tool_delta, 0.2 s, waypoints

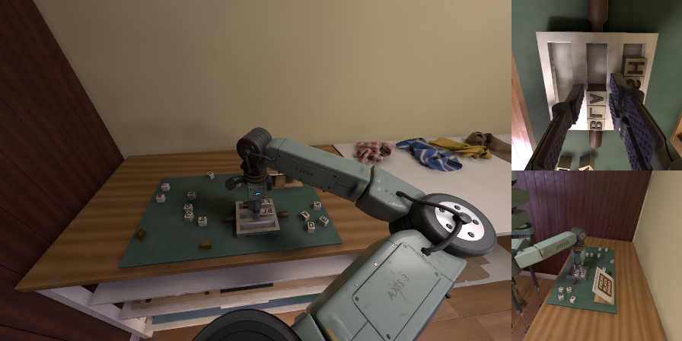R -1 453 363, 0 100 0, -12 0 99, 31. Base. Camera 515, 0 62 79, 100 0 0

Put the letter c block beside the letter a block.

R505501477500500492500 B500500500
